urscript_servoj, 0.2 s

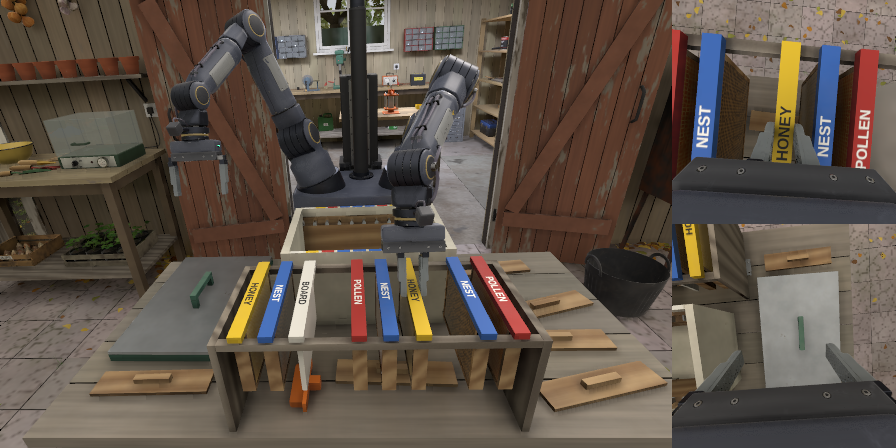R joints 15 4 -11 106 -13 48 -22, 406 -409 343, 26 0 -97, 0 -100 0, 110. L joints -11 60 7 60 -39 50 33, 684 79 231, 34 0 -94, 0 -100 0, 25. Torso joints 557. Base. Camera 1251 -23 639, -90 -6 -43, -4 100 -5
servoj([0.2609, 0.0670, -0.1976, 1.8496, -0.2229, 0.8424, -0.3881]) # right
rq_move(0) # right
servoj([-0.1843, 1.0546, 0.1150, 1.0554, -0.6855, 0.8654, 0.5803]) # left
rq_move(198) # left
set_torso([0.557])
set_base([0.000, 0.000, 0.0000])

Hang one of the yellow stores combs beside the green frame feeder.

servoj([0.2614, 0.0644, -0.1979, 1.8521, -0.2226, 0.8416, -0.3892]) # right
servoj([-0.1985, 1.0104, 0.1272, 1.0370, -0.6663, 0.9274, 0.5581]) # left
rq_move(254) # left
